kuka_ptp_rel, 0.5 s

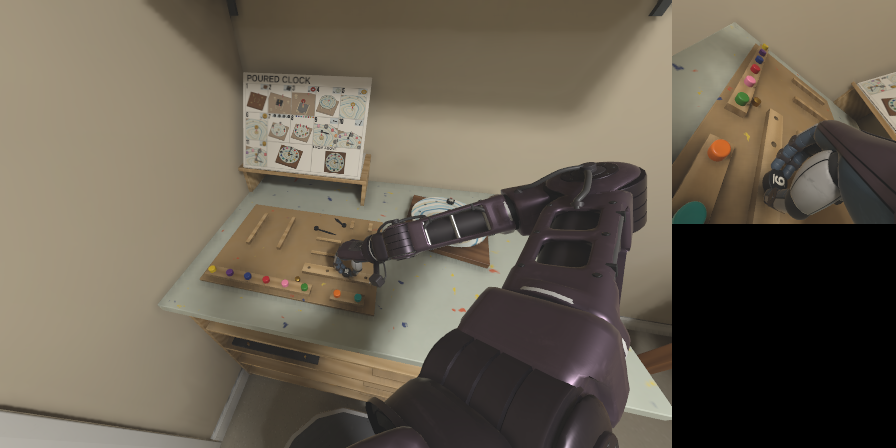R joints -35 101 3 131 34 -27 55, 386 -261 37, 7 3 -100, 91 41 7, 17, tips 12 24 105, 21 52 105, 5 53 105, -8 34 48, -18 34 43. Torso joints 606. Base. Head -34 44. Camera 119 -49 531, 60 -40 -69, -56 -83 0

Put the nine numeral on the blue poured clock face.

PTP_REL {A1 19.69, A2 7.41, A3 -17.86, A4 -0.45, A5 7.37, A6 6.50, A7 -1.00}
GRIP(1.7)
